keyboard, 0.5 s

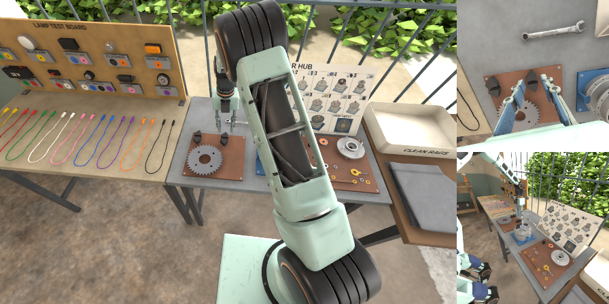R -11 635 576, 0 100 -1, 100 0 0, 42. Base. Camera 710, 0 82 57, 100 0 0

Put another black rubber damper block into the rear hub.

> a4 f7 w4 e4
